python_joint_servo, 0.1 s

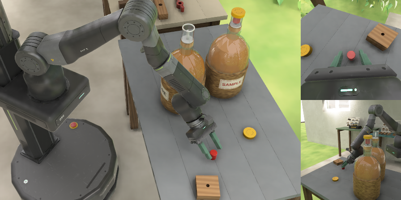R joints -15 67 69 95 -22 107, 735 105 40, 69 -20 -70, -28 -96 0, 52. Torso joints 440. Camera 861 -630 1171, -31 57 -76, 88 48 0
arm.servo_j([-0.270, 1.169, 1.212, 1.663, -0.389, 1.875])
arm.gripper.move(0.052)
torso.move(0.440)

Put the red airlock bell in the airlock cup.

arm.servo_j([-0.269, 1.169, 1.212, 1.665, -0.389, 1.871])
arm.gripper.move(0.012)
